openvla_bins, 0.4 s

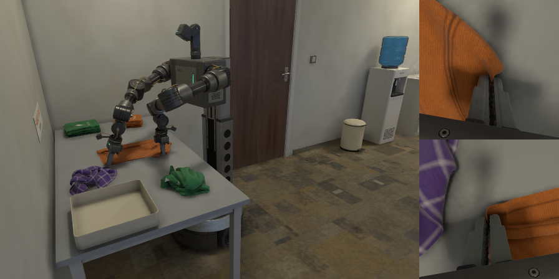R -554 127 1539, -33 92 21, -48 -35 80, 5. L -275 79 1651, -1 92 40, 48 35 -80, 4. Base. Camera 1454, -2 -93 -36

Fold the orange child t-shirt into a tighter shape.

125 118 128 116 131 116 15 125 108 125 125 129 126 14 128 128 128
